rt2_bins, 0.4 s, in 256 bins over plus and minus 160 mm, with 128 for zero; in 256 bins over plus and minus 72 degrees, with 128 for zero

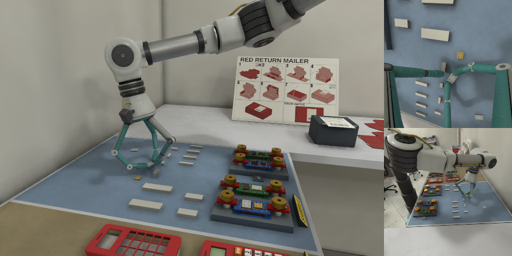R 527 -236 -6, -23 0 -97, 90 -38 -21, 23, tips 0 -16 165, 17 8 166, -17 8 167. Base. Camera 308 315 298, 21 -93 -30, -97 -22 2

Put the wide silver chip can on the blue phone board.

0 128 128 135 128 128 128 242 128 128 128 128 128 128 128 128 128 128 128 128
